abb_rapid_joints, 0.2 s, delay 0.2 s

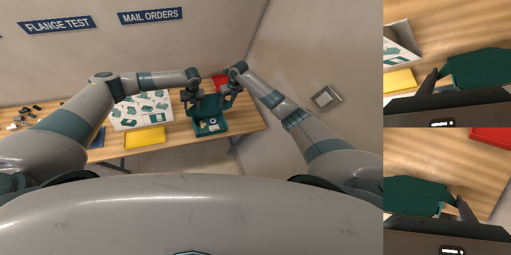R joints 47 29 -54 86 52 -97 24, 639 -212 156, 0 0 -100, 32 -95 0, 60. L joints 67 15 -90 87 67 -83 81, 587 7 157, 0 0 -100, 12 -99 0, 60. Torso joints 927. Base. Head 1 63. Camera 121 0 832, 45 1 -89, 2 -100 0
T_ROB_R: MoveAbsJ [47.4,28.6,-53.8,86.2,52.2,-97.4,24.1], vmax, fine, tool0;
T_ROB_R: g_MoveTo 60.1;
T_ROB_L: MoveAbsJ [66.6,14.7,-90.3,86.5,67.4,-82.7,80.5], vmax, fine, tool0;
T_ROB_L: g_MoveTo 60.2;
Set_torso [926.9];
Set_base [0.0,0.0,0.0];
Set_head [1.1,62.8];

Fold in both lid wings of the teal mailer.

T_ROB_R: MoveAbsJ [44.3,28.0,-50.1,89.5,49.7,-100.4,42.7], vmax, fine, tool0;
T_ROB_R: g_MoveTo 54.2;
T_ROB_L: MoveAbsJ [65.1,14.4,-88.8,88.3,65.9,-84.0,100.4], vmax, fine, tool0;
T_ROB_L: g_MoveTo 54.3;
